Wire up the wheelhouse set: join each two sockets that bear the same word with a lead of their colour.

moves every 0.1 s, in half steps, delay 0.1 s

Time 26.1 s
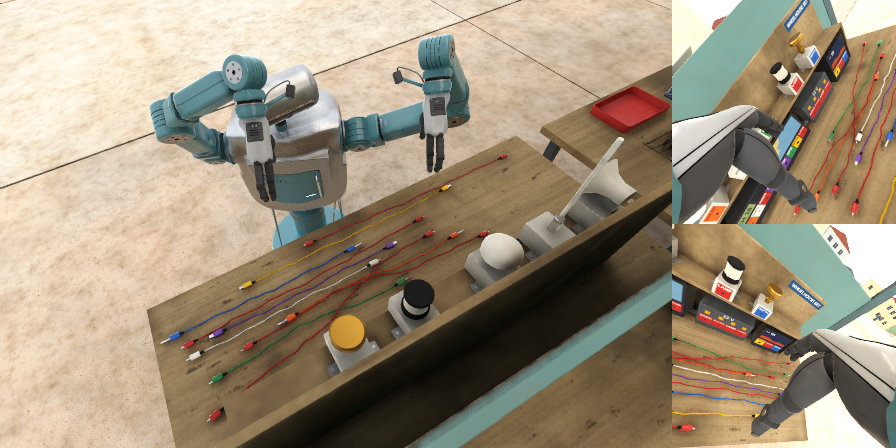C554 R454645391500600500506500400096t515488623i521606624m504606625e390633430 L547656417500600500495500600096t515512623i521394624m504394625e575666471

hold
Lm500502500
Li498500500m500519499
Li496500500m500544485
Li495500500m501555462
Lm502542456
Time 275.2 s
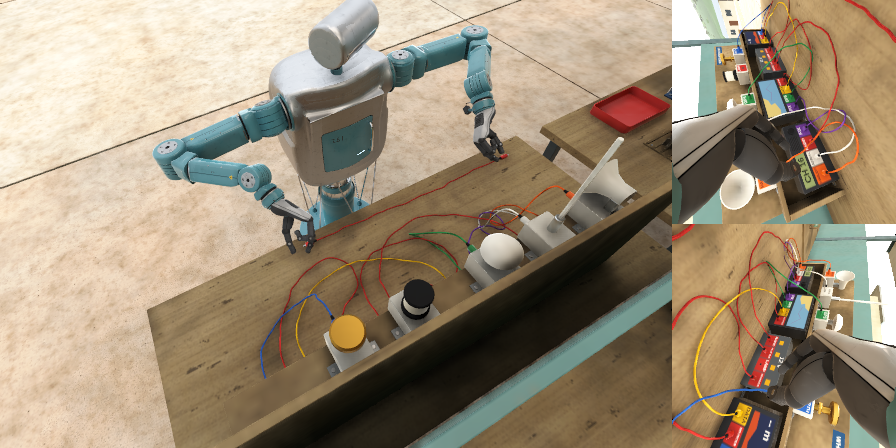C554 R466698380501563423600500502013t515527625i515566626m506543574e375670442 L616698459563562453559500581012t515472624i515434626m506457574e615669570

B467550501
B467549500
B470545500
L499500498 B474539500
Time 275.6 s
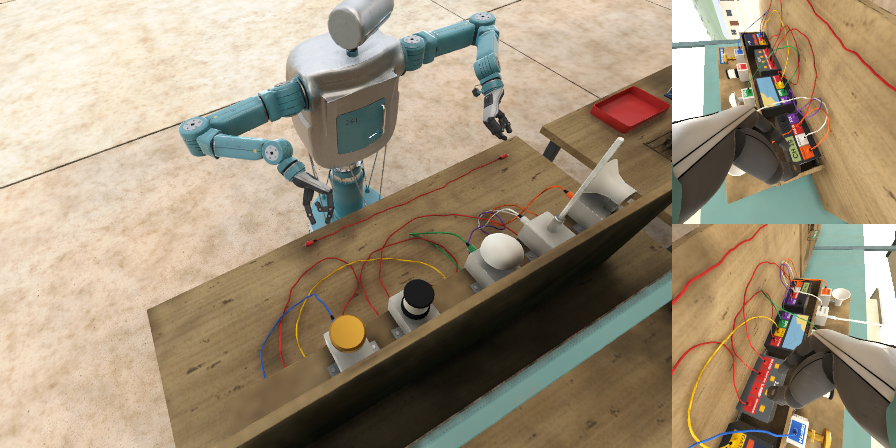C554 R479698403501563423600501502013t515527625i515566626m506543574e388670465 L628698483563562453559500581012t515472624i515434626m506457574e627669593

B480530500
B487518500
B495507500
hold
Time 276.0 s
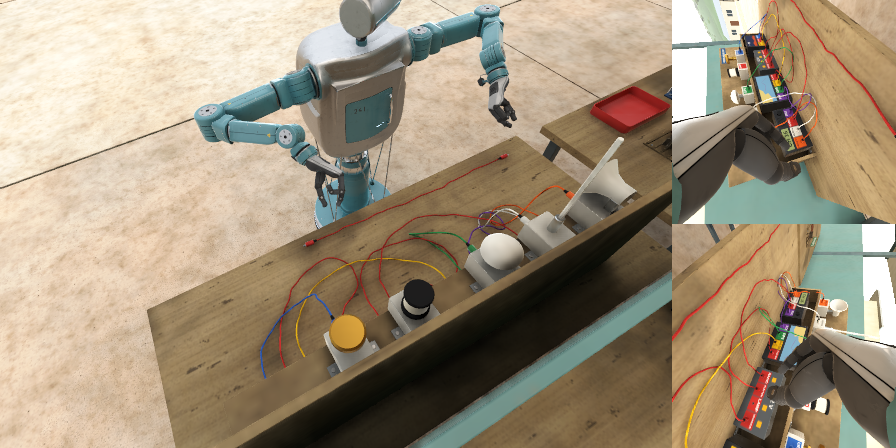C554 R484698413501563423600501502013t515527625i515566626m506543574e393670475 L634698493563562453559500581012t515472624i515434626m506457574e632669603

hold
hold
hold
hold
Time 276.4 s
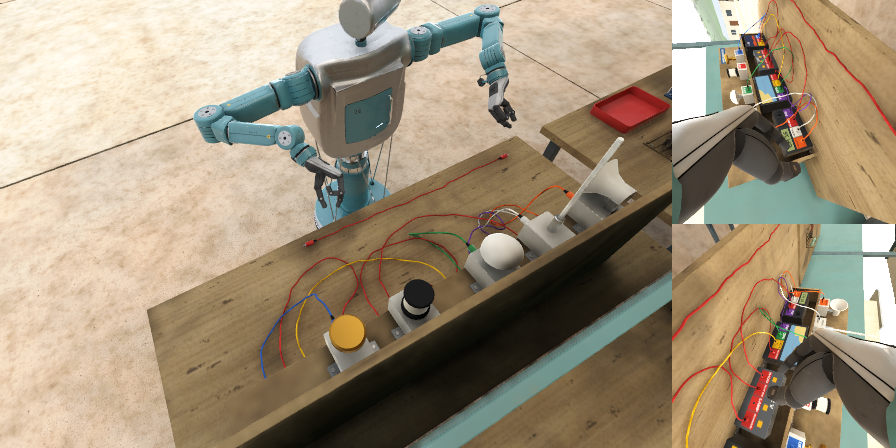C554 R483698413501563423600501502013t515527625i515566626m506543574e393670474 L633698492563562453559500581012t515472624i515434626m506457574e632669603

hold
R499504496500506500500 L501504498500494500500t500501500
R496508493500512500500 L505508496500488500500
R495516485500522500500 L511516488500480500500
R495522476500530500500 L516522485500470500500
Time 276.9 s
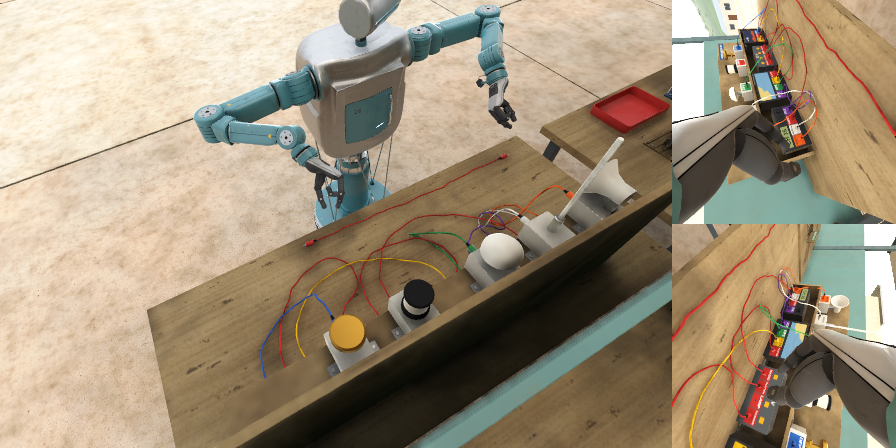C554 R483699411497563423600501496013t515527625i515566626m506543574e394669473 L634699491566562457554500584013t515473624i515434626m506457574e633669600

R494524473498536501500 L520524482500464500500
R490524474498538501500 L518524484500464500500
R484524482498538501500 L515526494500464500500
R481526491500538500500 L511526501500462500500
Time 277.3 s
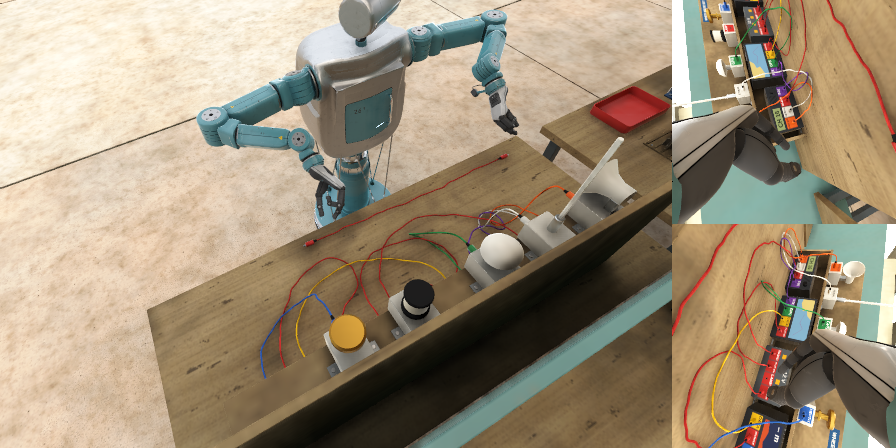C554 R480704406476563426595501470013t515527625i515566626m506543574e399667465 L639704489575562475532500595013t515473624i515434626m506457574e637671589

R478526496500538500500 L507526504500462500500
R476528497498538501500 L508526506499462498500
R474528497498540501500 L507528510499464498500
R473528502500540500500 L505528515500464500500
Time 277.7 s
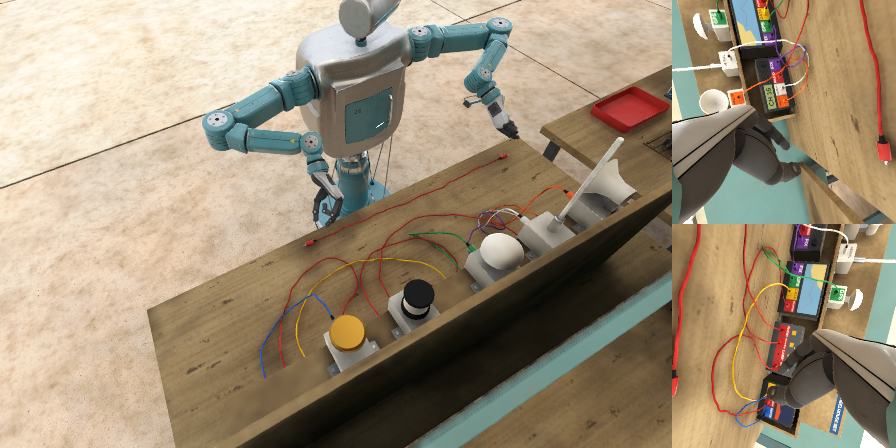C554 R475710405457562435583500445013t515527625i515566626m506543574e405667459 L641710491579562497504500600013t515473624i515434626m506457574e638674579

R470530505500538500500e532498474 L503530518500464500500
R467534510501536502500e529498477 L504534520502464499500e501512454
R470542513499536502500 L505542517502464499500
R475552516498534501500 L506552513500466500500
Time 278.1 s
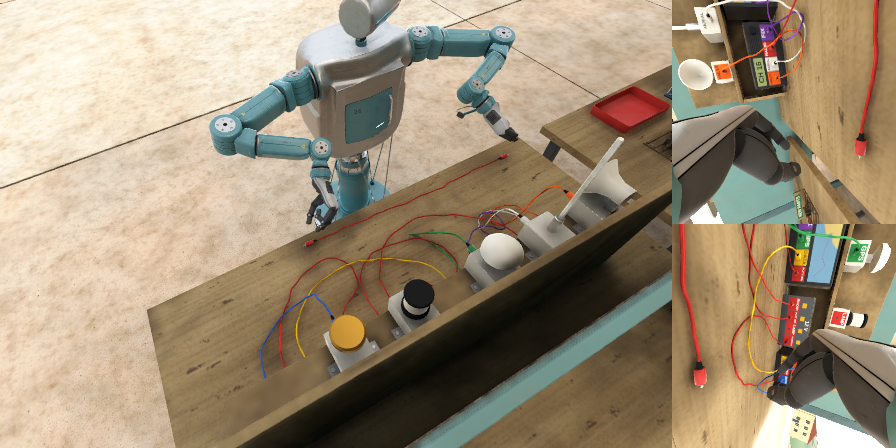C554 R467717407440562449565500424013t515527625i515566626m506543574e411667454 L642717495577562518478500598013t515473624i515434626m506457574e639677570

R483566513500530500500 L505566509500470500500
R490570507500526500500 L506570507500474500500
R497558503500520500500 L505558503500482500500
R501540502500512500500 L504540501500490500500
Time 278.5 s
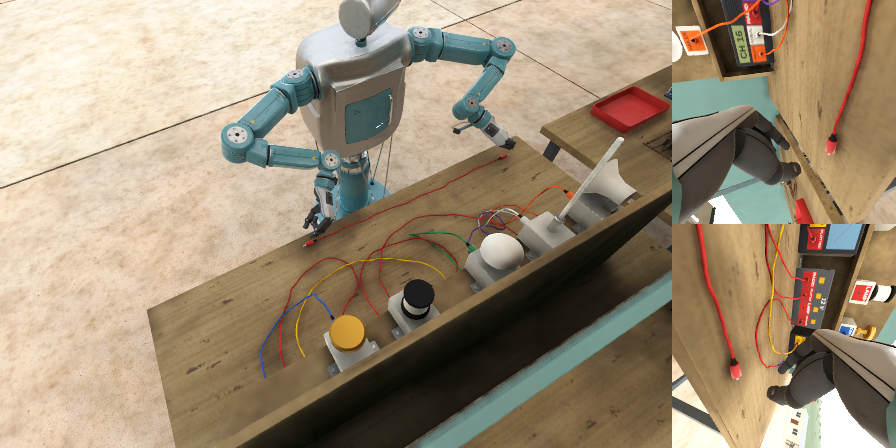C554 R464731410431562462547500412013t515527625i515566626m506543574e419673449 L643731498571562533458500591013t515473624i515434626m506457574e637684563

R501520502500506500500 L502520501500494500500
R500506500 L500506500500498500500
L500500500
hold
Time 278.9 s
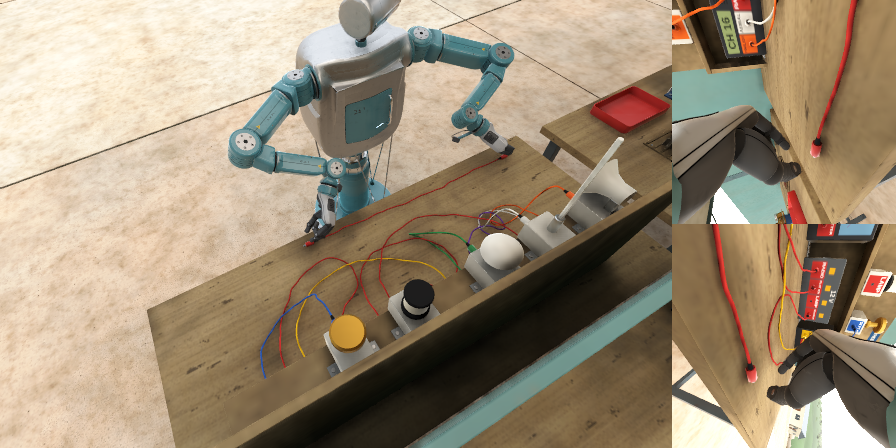C554 R464734410429562465544500410013t515527625i515566626m506543574e420674448 L643734498570562536454500589013t515473624i515434626m506457574e637686561

hold
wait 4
R499510498 L500510500
R499522498e509500495 L500520500
R500532500e513506494 L499530498
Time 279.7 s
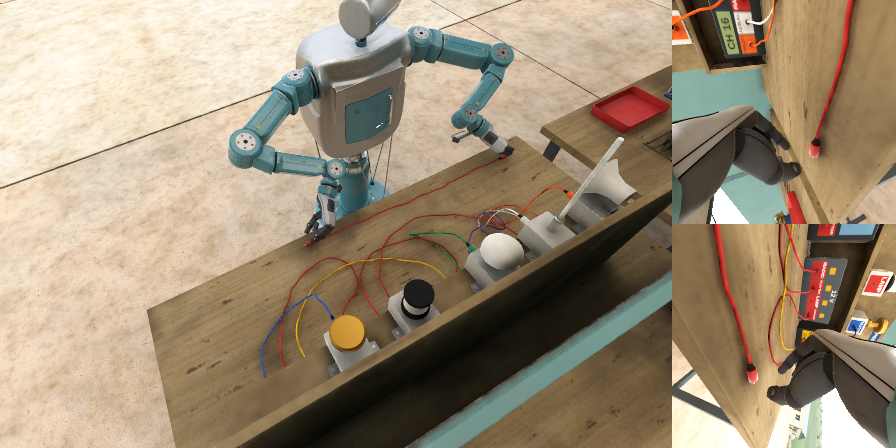C554 R464736410429562465544500410013t515527625i515566626m506543574e421674448 L643736498570562536454500589013t515473624i515434626m506457574e637686561

R500534500500502500500 L499536498500502500500
R498536501 L498536501
R500530500 L498530501
R500522500 L500522500
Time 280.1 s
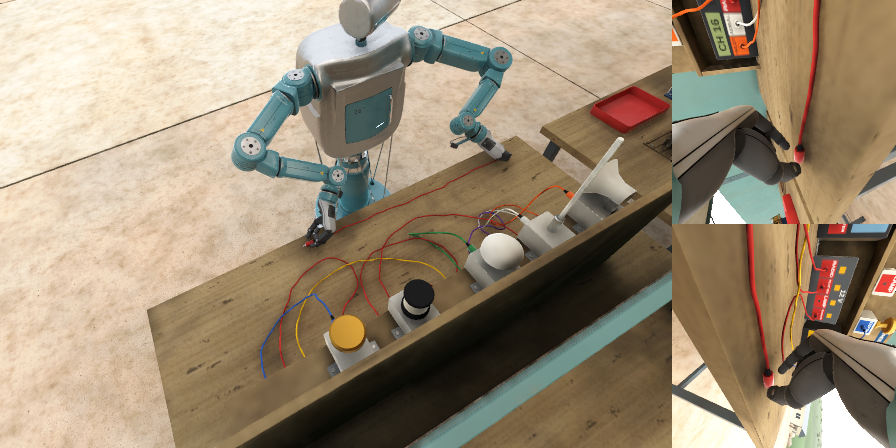C554 R464743410429562466543500410013t515527625i515566626m506543574e424677447 L643743498570562535455500589013t515473624i515434626m506457574e636689561

R500514500 L500514500e498500494
R500508500 L500508500
hold
hold
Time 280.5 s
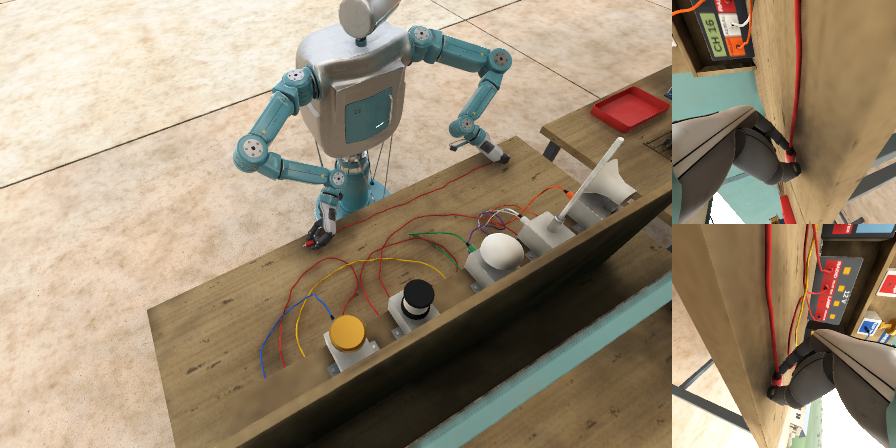C554 R464745410429562466543500410013t515527625i515566626m506543574e424678446 L643745498570562535455500589013t515473624i515434626m506457574e636689560

Rt500503500i500496500 Lt500497500i500503500
Rt500506500i500494500 Lt500495500i500506500
Ri500494500 Lt500495500
Rt500505500i500494500 Lt500495500i500506500
Rt500505500i501494500 Lt500496500i500506500
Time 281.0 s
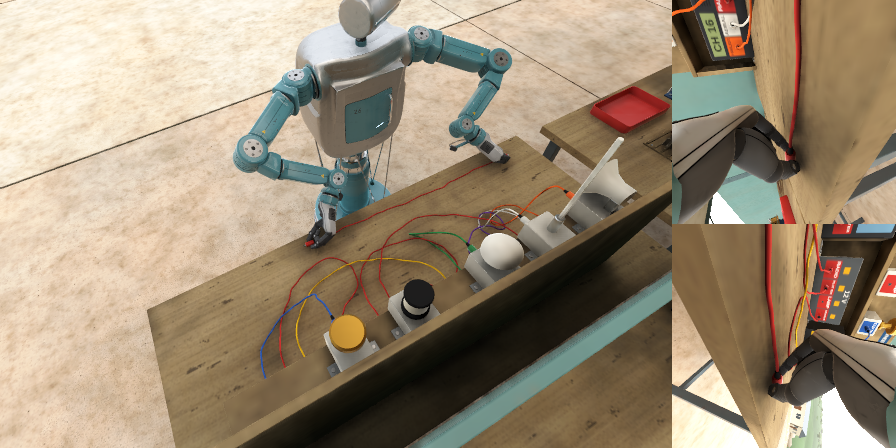C554 R464745410429562466543500410005t515532625i515561626m506543574e424678446 L643745498570562535455500589006t515469624i515439626m506457574e636689560

Rt500502499i500496499 Lt500495500i501506500
Rt501508497i502491496m500500498 Lt501495499i501506498
Rt501514495i502486494m500500497 Lt501489496i502511495m500500497
Rt502517494i503485494 Lt502484494i503516493
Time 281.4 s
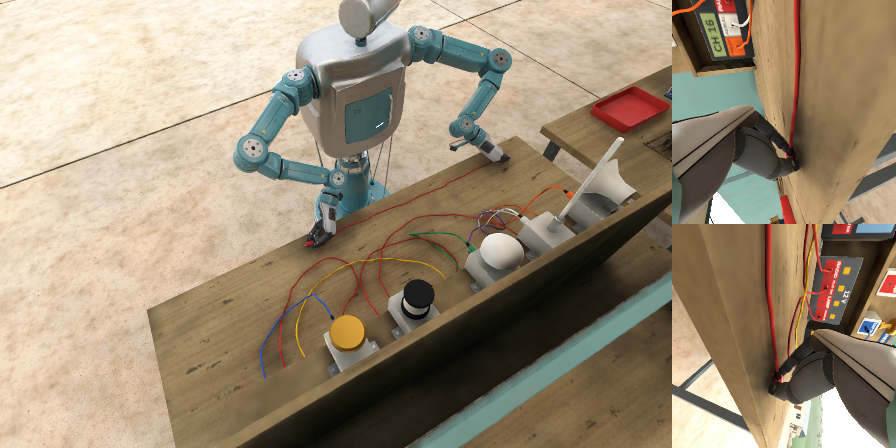C554 R464745410429562466543500410003t515533624i516558625m506543574e424678446 L643745498570562535455500589004t515467625i516441626m506456574e636689560

Rm500500497 Li503515494m500500497
Rm500500497 Lt502484495i503516495m500500497
Rm500500497 Lm500500497
Rt502515495m500500497 Li502516494m500500497
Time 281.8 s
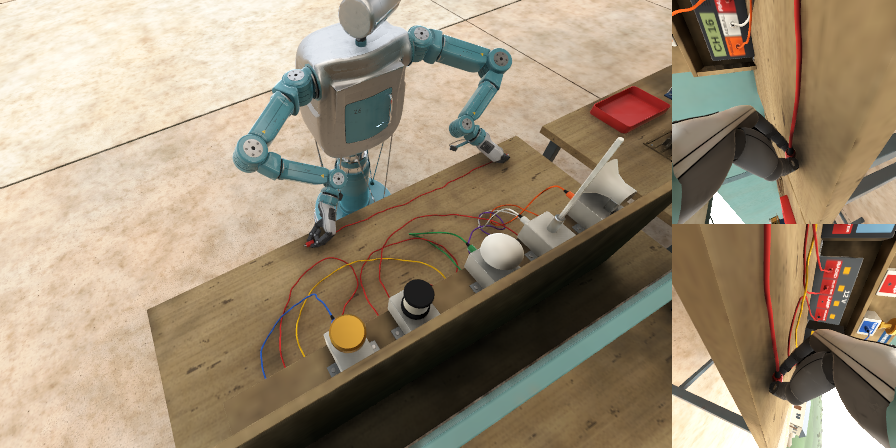C554 R464745410429562466543500410002t515534624i517558625m506543570e424678446 L643745498570562535455500589002t515466624i517442626m506456570e636689560

R500500500 L500500500
R500490500m500500497 L500490500m500500497
R502474499500498500500 L499474498500502500500
R506452498500494500500m500500497 L499450496500504500500
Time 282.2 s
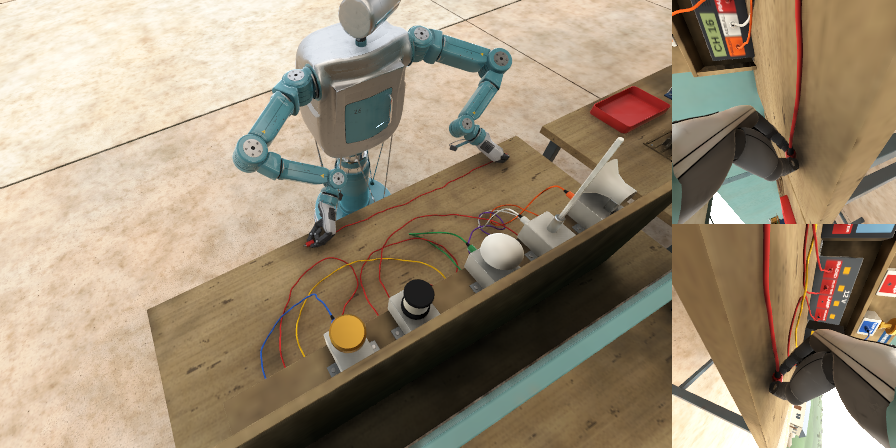C554 R464744410429562466543500410002t515534624i517558625m506544567e423677447 L643744498570562535455500589003t515467624i516442626m506456567e636688561

R510434499500490500500 L499432496500508500500m500500497
R516420497500484500500 L496418493500516500500
R522416496500478500500m500501498e473460514 L495412489500522500500
R525414493500474500500 L495408485500526500500m500499499
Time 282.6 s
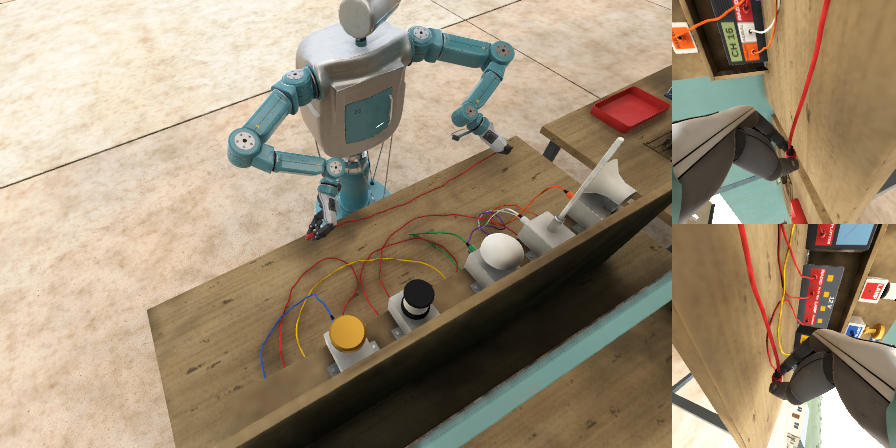C554 R466729409433562459552500414002t515534624i517558625m506544564e418670449 L642729496573562529464500593003t515467624i516442626m506456564e638681565

R527414492501470502500 L495408485500528500500e508454533
R529414491501468502500 L495408483500530500500
R529414493500466500500 L495408483500532500500
R529416491499468498500 L495410485500532500500
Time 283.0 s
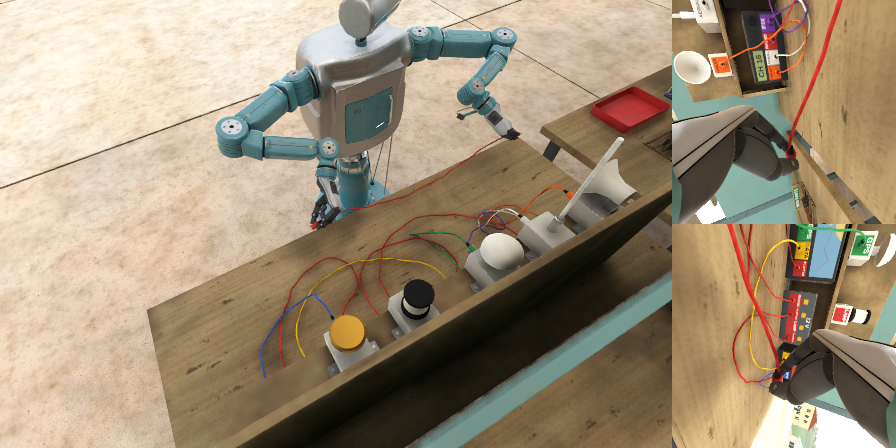C554 R473711407443562446569501428002t515534624i517558625m506545563e411664454 L642709492578562513484500599003t515467624i516442626m506455563e639673572

R527422492500470500500 L496416487500528500500
R521440494500478500500 L498436488500522500500
R513462494500486500500 L500460492500514500500
R505482496 L501482496
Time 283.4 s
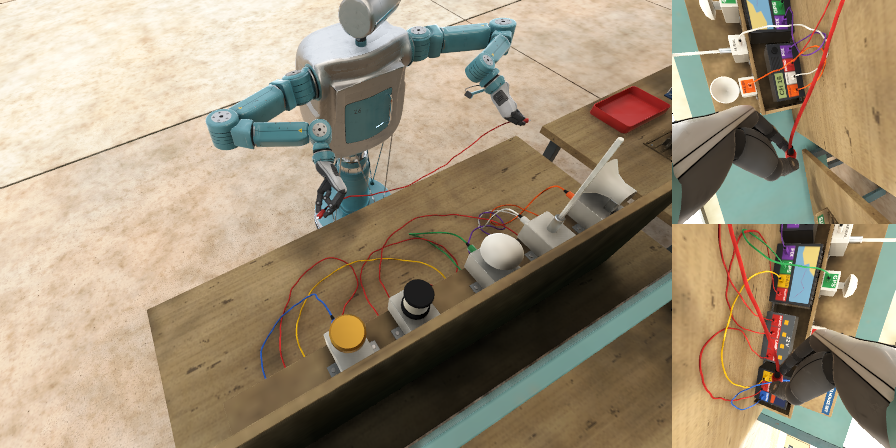C554 R478696405455562436582500442002t515534624i517558625m506545563e408661457 L641694489579562498503500600003t515467624i516442626m506455563e639668577

R502496499500498500500 L499494498
R500500500
hold
hold
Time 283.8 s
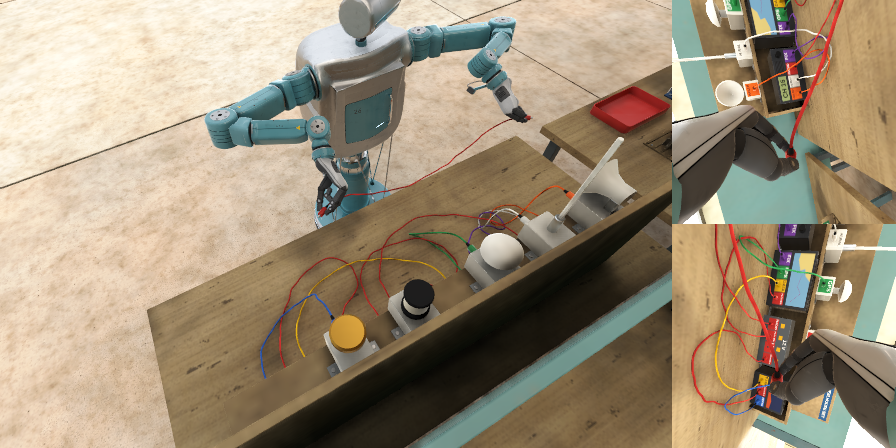C554 R479695405456562435583501444002t515534624i517558625m506545563e408661457 L641692488579562497504500600003t515467624i516442626m506455563e639668577

Lt503484494i502515494
hold
hold
Rt503515495
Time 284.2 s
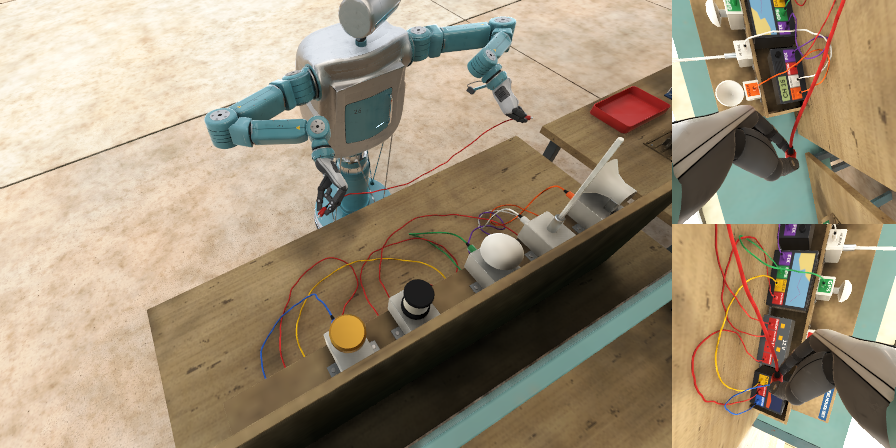C554 R479695405456562435583500444002t515534624i517558625m506545563e408661457 L641692488579562497504500600003t516466624i516442626m507455563e639668577

hold
hold
hold
hold
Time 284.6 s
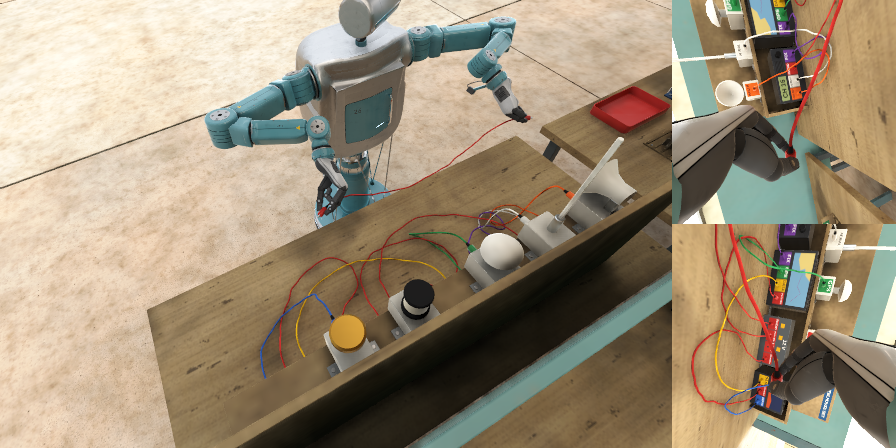C554 R479695405456562435583500444002t516534624i517558625m506545563e408661457 L641692488579562497504500600003t516466624i516442626m507455563e639668577

hold
B501499500
B504494500
B511485500
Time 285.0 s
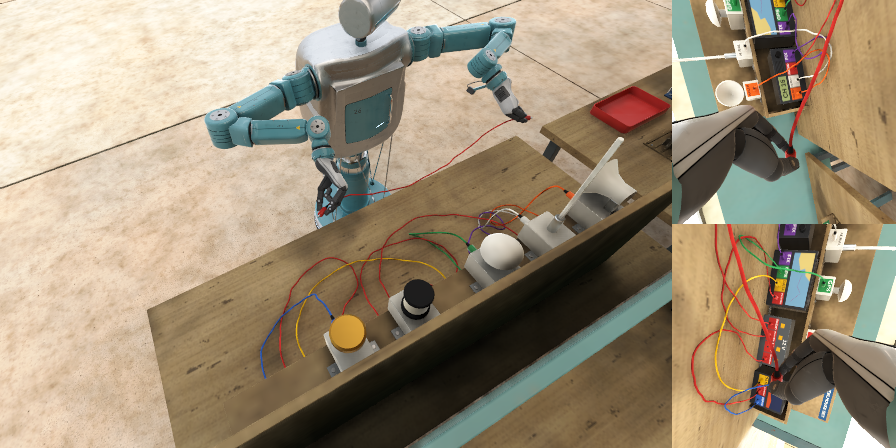C554 R478695404456562435583500444002t516534624i517558625m506545563e407661456 L641692488579562497504500600003t516466624i516442626m507455563e638668576

B519474500
B526465499
B531458499
B535453499
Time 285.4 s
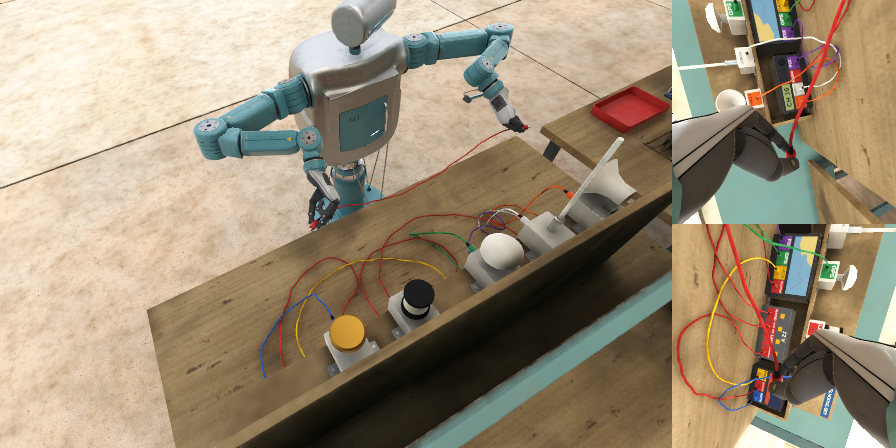C554 R470695388455562435583500444002t516534624i517558625m506545563e400661440 L633692471579562497504500600003t516466624i516442626m507455563e631668560

B537450499
B537450499
Lt501485495i503516494 B535453500
B532457500
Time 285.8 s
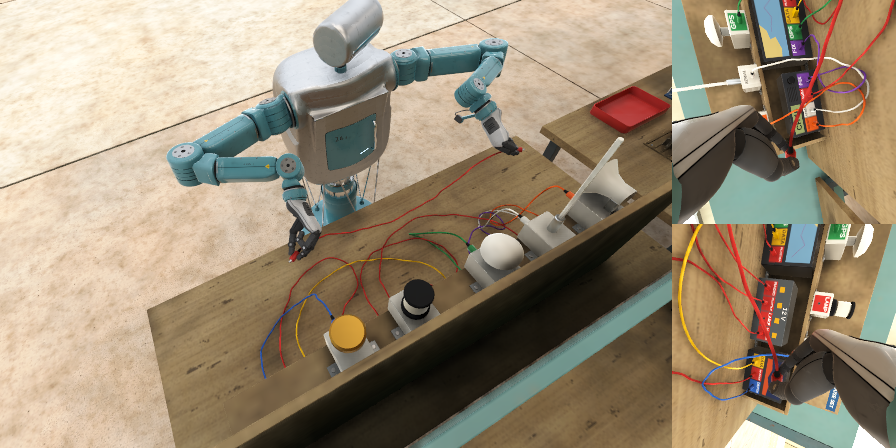C554 R458695364455562435583500444002t516534624i517558625m506545563e388661416 L621692446579561497505500600003t516466624i516442626m507455563e619668535

B527464499
B520473499
B512483500
hold
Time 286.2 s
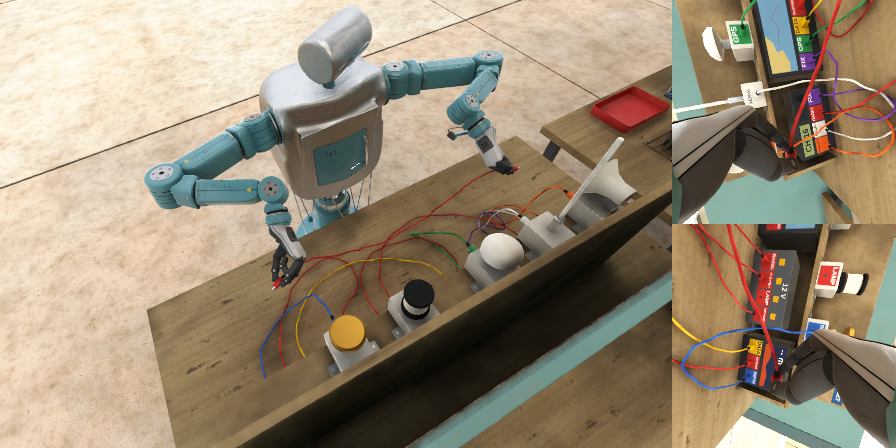C554 R451696349455562435582500443002t516534624i517558625m506545563e381661402 L614692432579561497505500600003t516466624i517442626m507455563e612668521

hold
hold
hold
hold
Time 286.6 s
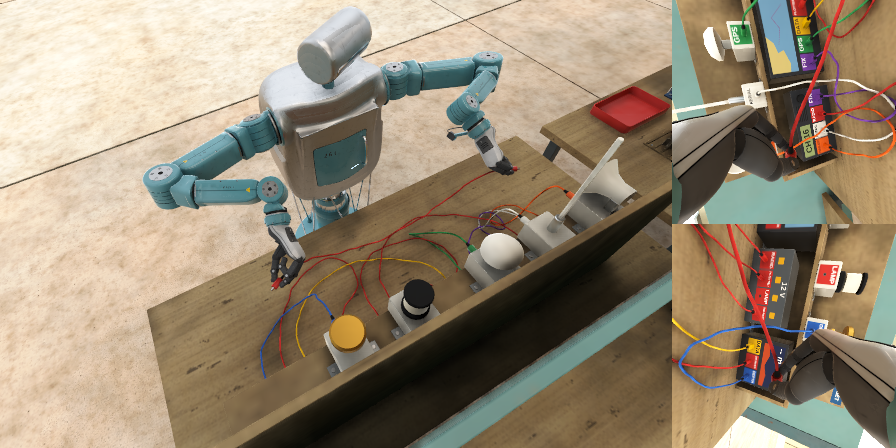C554 R451695350455562435582500443002t516534624i517558625m506545563e381661402 L614692433579562496505500600003t516466624i517442626m507455563e612668521

hold
hold
hold
hold
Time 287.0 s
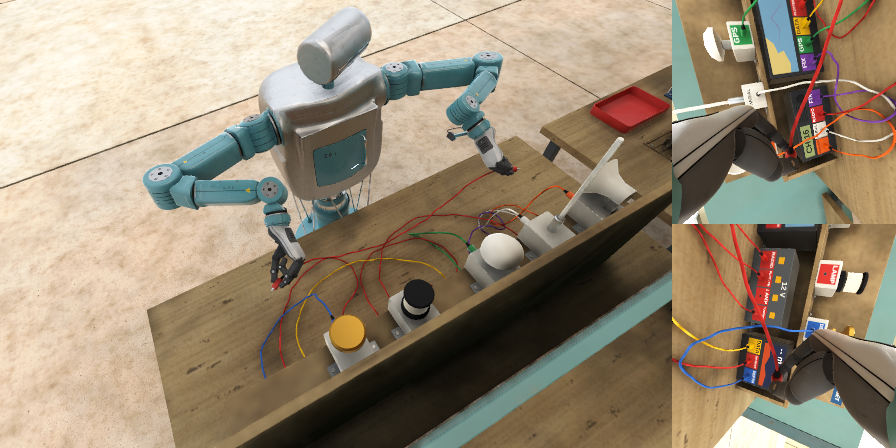C554 R451695350455562435582500443002t516534624i517558625m506545563e381661402 L614692432579562496505500600003t516466624i517442626m507455563e612668521

hold
hold
hold
hold
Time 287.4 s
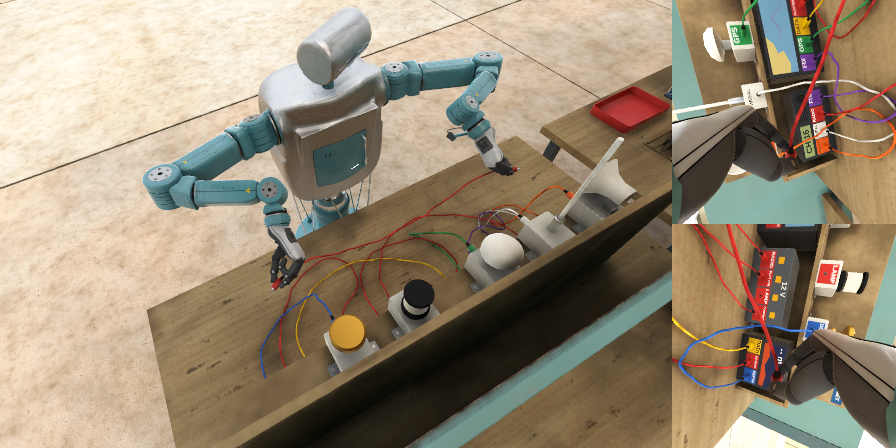C554 R451695350455562435582500443002t516534624i517558625m506545563e381661402 L614692432579562496505500600003t516466624i517442626m507455563e612668521

Re500514500
Re499524498
Re503526497
Re503526497
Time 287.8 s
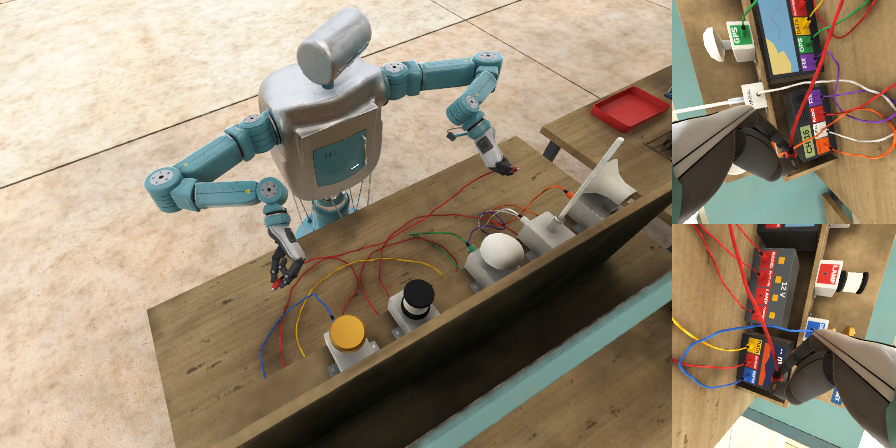C554 R451695350455562435582500443002t516534624i517558625m506545563e381665402 L614692432579562496505500600003t516466624i517442626m507455563e612668521

Re501530498
Re503532497
Re501530498
Re503530497
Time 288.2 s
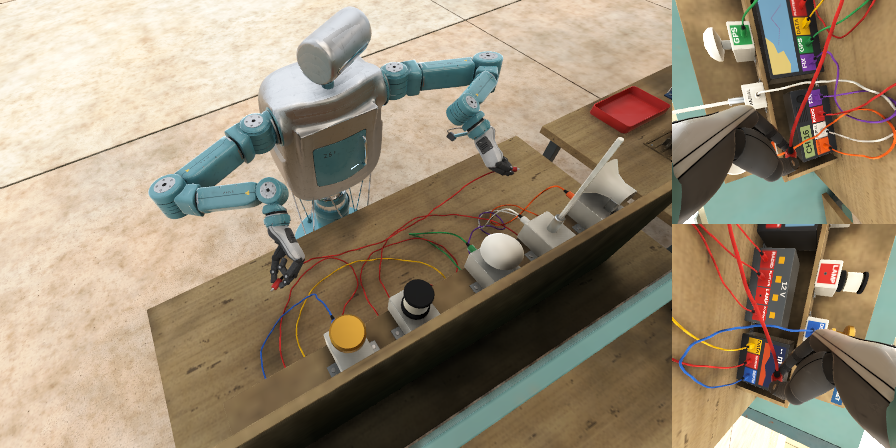C554 R451695350455562435583500444002t516534624i517558625m506545563e381671401 L614692432579562496505500600003t516466624i517442626m507455563e612668521

Re506532498
Re508534498
Re508534498
Re510538497
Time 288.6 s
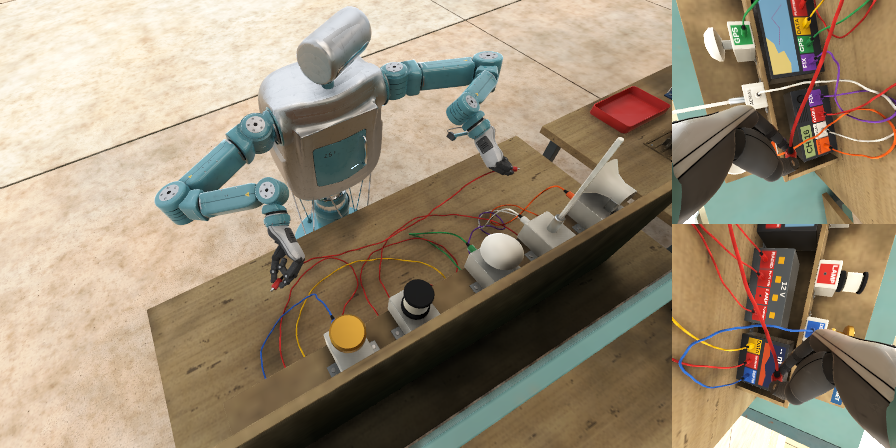C554 R451695350455562435583500443002t516534624i517558625m506545563e382679401 L614692432579562496505500600003t516466624i517442626m507455563e612668521

Re512542498
Re516546499
Re519550501
Re523554499
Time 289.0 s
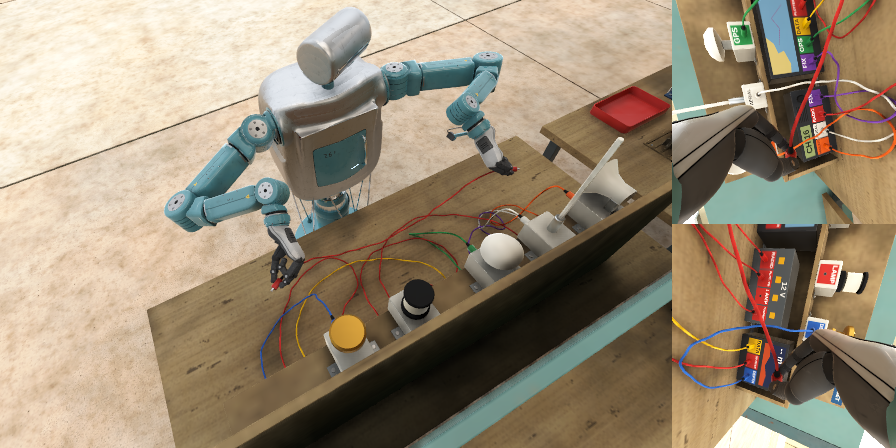C554 R451695350456562435583500444002t516534624i517558625m506545563e385688401 L614692432579562496505500600003t516466624i517442626m507455563e612668521

Re521544500
hold
hold
hold
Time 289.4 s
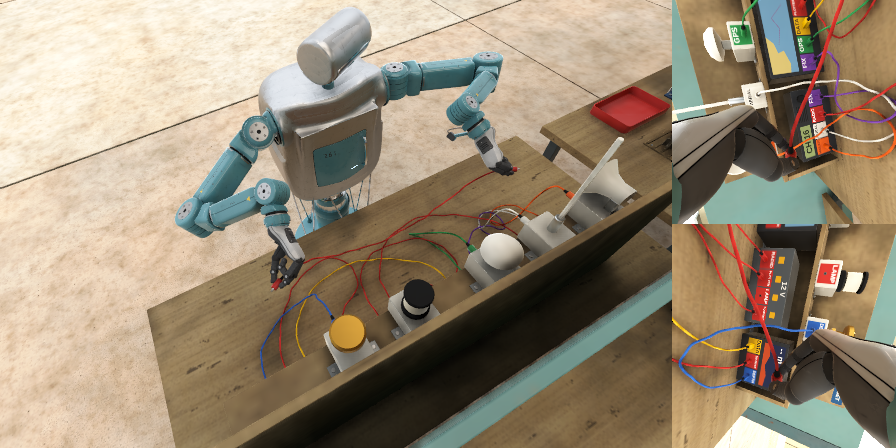C554 R451695350455562435582500443002t516534624i517558625m506545563e388694401 L614692432579562496505500600003t516466624i517442626m507455563e612668521

hold
R507500504500498500500 L486500494500502500500
R513500509500494500500 L469498488500506500500
R524500512500488500500 L443494477500512500500
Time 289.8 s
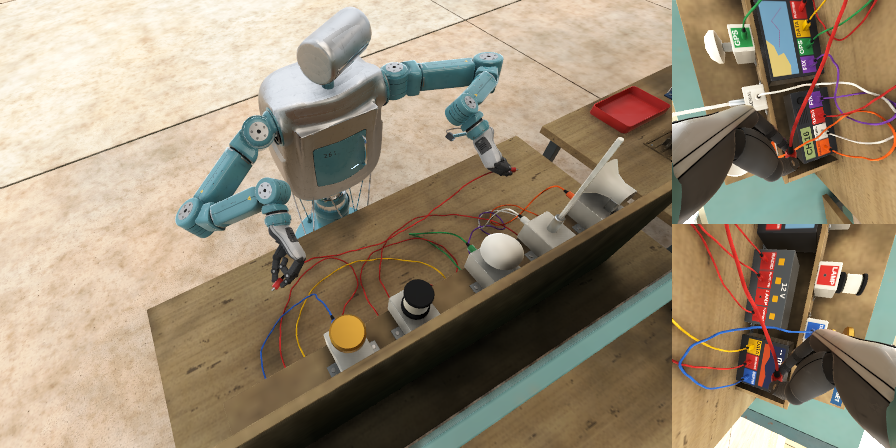C554 R453695351457562434584500445002t516534624i517558625m506545563e389694400 L611692431579562495507500600003t516466624i517442626m507455563e612668519

R534500515500482500500 L423490466500518500500
R544500514500478500500 L408490458500520500500
R547500511500478500500 L406490457500522500500e491490421
R547500511500478500500 L402490458500522500500e486488417
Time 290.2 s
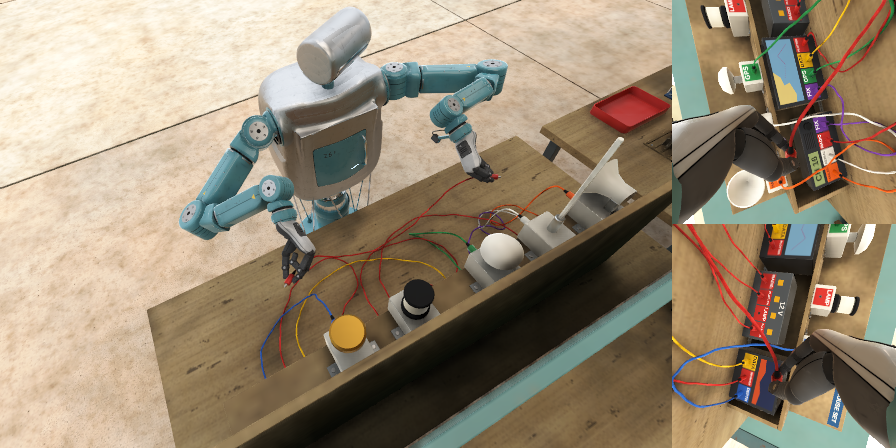C554 R462695353466562429591501458002t516534624i517558625m506545563e392695399 L593690422577561484521500598003t516466624i517442626m507455563e612667504

R544500516500478500500 L401490463500522500500e482486418
R543500518499478498500 L399490463501522502500e475486418
R543500518499478498500 L400490465501522502500e467486416
R541500519502478499500 L400488467500520500500e465486419
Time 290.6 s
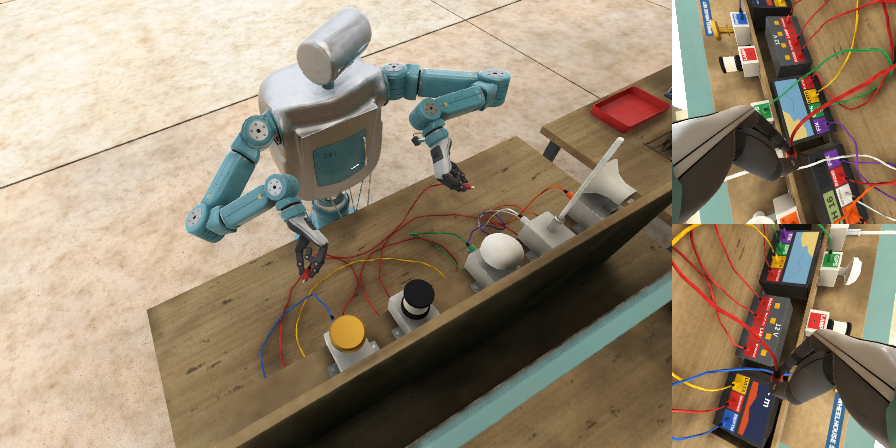C554 R472695357478561424596500473002t516534624i517558625m506545563e396697397 L571688414574562472536500593003t516466624i517442626m507455563e607664486

R542502521502478499500 L399490469500522500500
R540500522500478500500 L399490469500522500500
R538500524500478500500 L399490468501522502500
R539500526500480500500 L400490467501522502500
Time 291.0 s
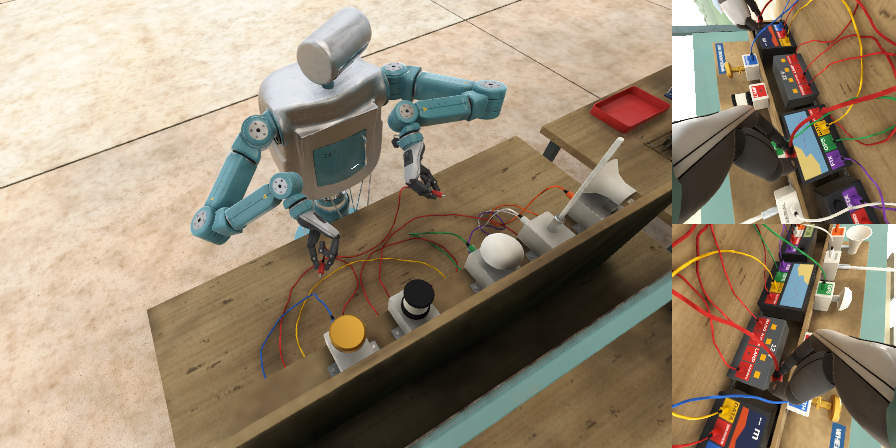C554 R480695361490562422599500488002t516534624i517558625m506545563e399698396 L550686407568562461550499587003t516466624i517442626m507455563e597662470

R539500526500480500500 L402490465498522501500e444486439
R537502527500478500500 L406490463498522501500e444486446
R535506525499476498500 L409490462500522500500e446492451
R532520518500476500500 L425490458500524500500e456496465
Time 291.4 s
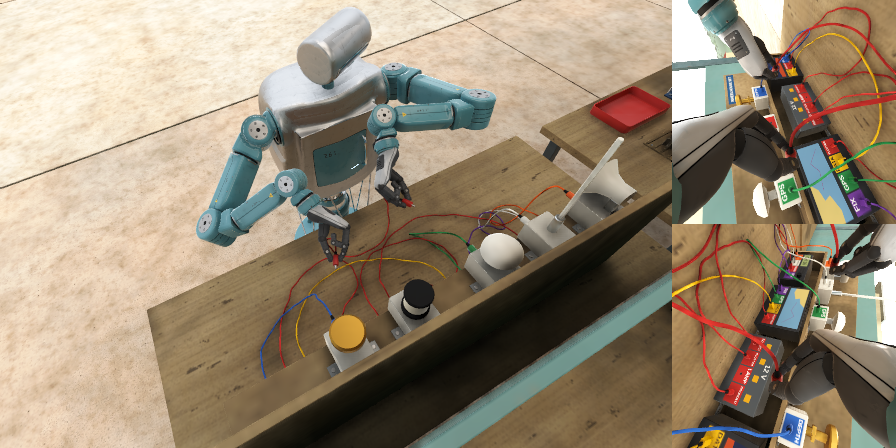C554 R489696367503562421600500504002t516534624i517558625m506545563e402700395 L529684398561562451563499578003t516466624i517442626m507455563e585660457

R531536507502478499500 L441490451498524501500e470498478
R529558500502476499500 L467492445498524501500
R525574493500474500500 L484494440501526502500
R521582485500474500500 L498494436501526502500
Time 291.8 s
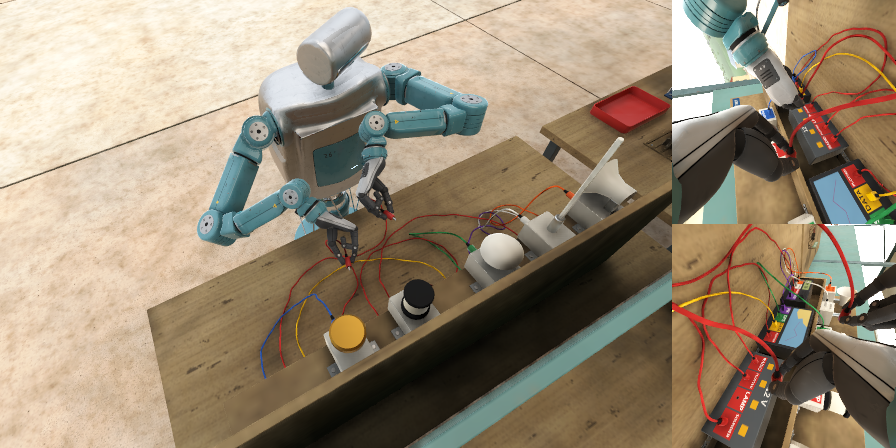C554 R496707367517562423598500522002t516534624i517558625m506545563e399704399 L520682387551562441576499565003t516466624i517442626m507455563e581660454

R520584482499474498500 L503496434498526501500
R522582468499476498500 L505500432498526501500
R522578454500478500500 L506506429500524500500
R517566439500480500500 L504514424500520500500
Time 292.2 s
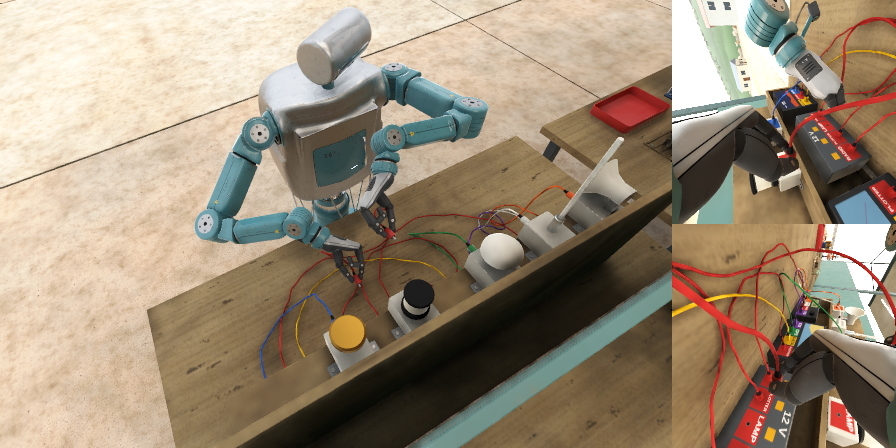C554 R501725361530562428592500539002t516534624i517558625m506545563e397707402 L520682372540562432586500551003t516466624i517442626m507455563e581663454

R507552427500484500500 L499524421500514500500
R492536423500490500500 L489526422500510500500
R480524427 L480522427
R480514446 L480516446498502501500
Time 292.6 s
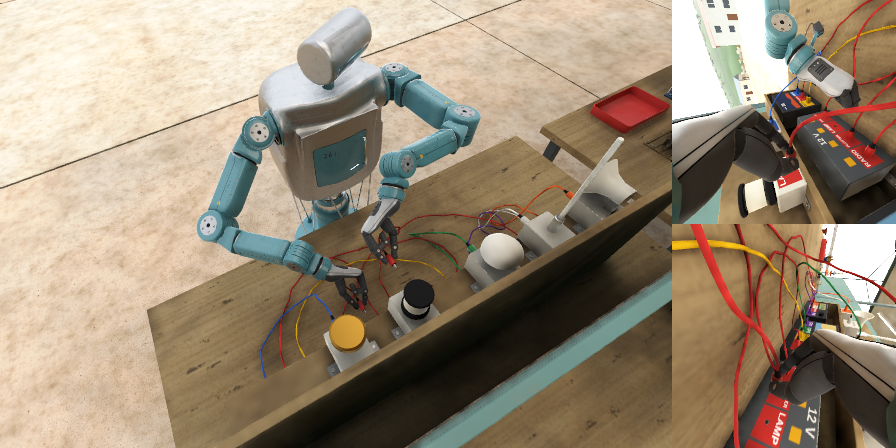C554 R500733345536562430589500546002t516534624i517558625m506545563e399705399 L519686355534563430590500544003t516466624i517442626m507455563e573666449

R486510467 L483510465
R492504486500498500500 L492504486t502485496
R496500495
L500500500
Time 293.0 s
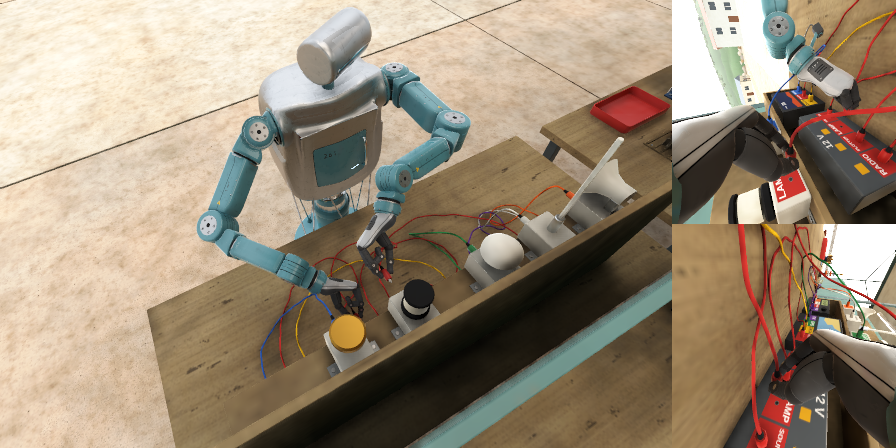C554 R498735341537562431588500547002t516534624i517558625m506545563e400704399 L516688350534562429590500543003t516466624i517442626m507455563e569667446

hold
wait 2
R501502502
R501502504
hold
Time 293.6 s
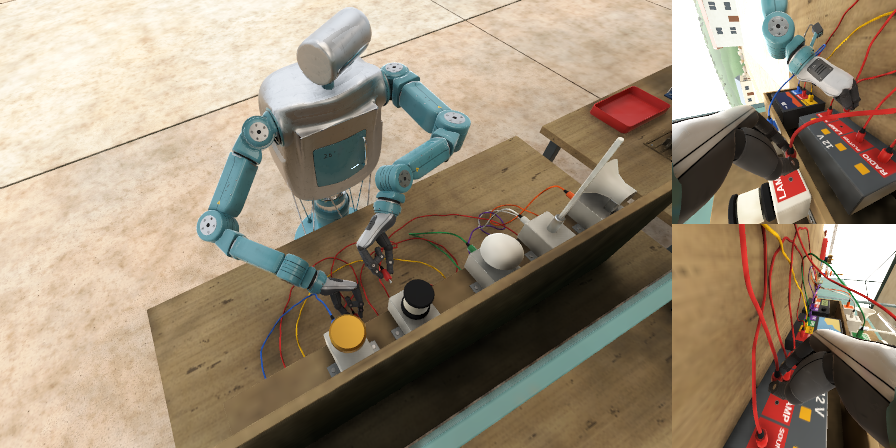C554 R498735341537562431589500547002t516534624i517558625m506545563e400704399 L516688350534562429590500543003t516466624i517442626m507455563e569667446

hold
hold
R504500493 L502500493
R508500485t503516495i501486495 L506500486502498499500
R513500475498500499500 L511500474502496499500
